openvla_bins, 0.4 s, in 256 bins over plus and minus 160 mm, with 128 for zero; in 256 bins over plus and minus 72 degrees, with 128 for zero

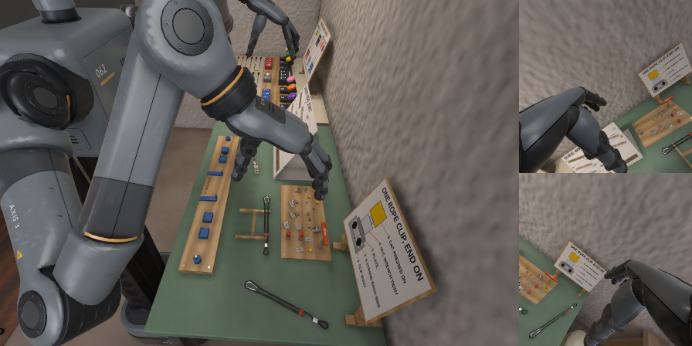R 26 3 384, -2 73 68, 100 3 -1, 96, tips 17 -13 122, 29 106 123, 6 107 125, -18 107 121. L 32 -325 690, -2 73 68, -100 -3 1, 96, tips 17 13 122, 29 -106 123, 6 -107 125, -18 -107 121. Base. Camera 794, 2 -73 -68

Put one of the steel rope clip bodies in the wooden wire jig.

128 128 128 128 128 128 255 128 128 128 128 128 128 128 128 128 128 128 128 128 128 128 128 128 128 255 128 128 128 128 128 128 128 128 128 128 128 128 123 129 104
